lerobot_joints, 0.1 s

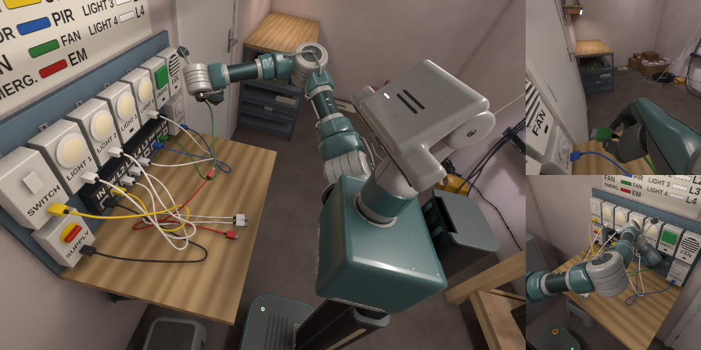R joints 135 55 -141 94 -113 98 -16, 558 -480 260, 49 -34 -80, -57 -82 1, 8, tips 16 32 124, 15 63 125, 7 45 63, -10 43 56, -22 41 51. Torso joints 696. Base. Camera 253 312 738, 3 -71 -71, -97 -19 15
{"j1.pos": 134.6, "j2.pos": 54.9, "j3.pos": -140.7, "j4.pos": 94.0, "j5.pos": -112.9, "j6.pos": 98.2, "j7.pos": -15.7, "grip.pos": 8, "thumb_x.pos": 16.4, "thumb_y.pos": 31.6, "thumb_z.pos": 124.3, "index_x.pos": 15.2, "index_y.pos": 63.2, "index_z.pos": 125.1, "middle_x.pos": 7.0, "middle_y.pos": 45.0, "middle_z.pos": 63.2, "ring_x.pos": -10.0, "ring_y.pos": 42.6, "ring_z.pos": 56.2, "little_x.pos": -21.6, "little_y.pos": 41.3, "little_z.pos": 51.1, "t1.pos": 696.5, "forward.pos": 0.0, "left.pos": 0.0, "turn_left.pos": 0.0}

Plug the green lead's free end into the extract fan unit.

{"j1.pos": 128.4, "j2.pos": 64.1, "j3.pos": -131.6, "j4.pos": 90.4, "j5.pos": -126.4, "j6.pos": 85.6, "j7.pos": -33.2, "grip.pos": 0, "thumb_x.pos": 19.5, "thumb_y.pos": 67.3, "thumb_z.pos": 107.3, "index_x.pos": 22.4, "index_y.pos": 27.7, "index_z.pos": 107.3, "middle_x.pos": 6.9, "middle_y.pos": 45.1, "middle_z.pos": 63.2, "ring_x.pos": -10.1, "ring_y.pos": 42.8, "ring_z.pos": 56.0, "little_x.pos": -21.2, "little_y.pos": 41.3, "little_z.pos": 51.1, "t1.pos": 695.7, "forward.pos": 0.0, "left.pos": 0.1, "turn_left.pos": 0.0}
